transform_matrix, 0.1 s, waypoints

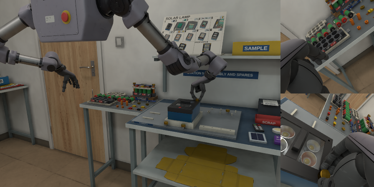R 519 -393 127, 0 0 -100, 17 99 0, 13, tips 15 33 124, 22 61 125, 5 60 125, -12 43 55, -28 40 51. L 275 360 178, 0 0 -100, -100 0 0, 96, tips 15 12 123, 26 -105 124, 5 -106 125, -16 -106 122, -40 -102 103. Base. Camera -676 -678 451, 85 47 -23, 48 -88 -3
right matrix: -0.985 0.171 -0.003 0.519 0.171 0.985 0.000 -0.393 0.003 0.000 -1.000 0.127; gripper: 0.013; thumb: 0.015 0.033 0.124; index: 0.022 0.061 0.125; middle: 0.005 0.060 0.125; ring: -0.012 0.043 0.055; little: -0.028 0.040 0.051
left matrix: 0.000 -1.000 0.000 0.275 -1.000 0.000 0.000 0.360 0.000 0.000 -1.000 0.178; gripper: 0.096; thumb: 0.015 0.012 0.123; index: 0.026 -0.105 0.124; middle: 0.005 -0.106 0.125; ring: -0.016 -0.106 0.122; little: -0.040 -0.102 0.103
base: 0.000 0.000 0.000

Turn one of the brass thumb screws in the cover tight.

right matrix: -0.854 0.520 -0.004 0.519 0.520 0.854 0.002 -0.394 0.005 -0.001 -1.000 0.127; gripper: 0.000; thumb: 0.019 0.060 0.112; index: 0.021 0.047 0.120; middle: 0.005 0.046 0.118; ring: -0.012 0.042 0.056; little: -0.027 0.039 0.051
left matrix: 0.000 -1.000 0.000 0.274 -1.000 0.000 0.000 0.360 0.000 0.000 -1.000 0.178
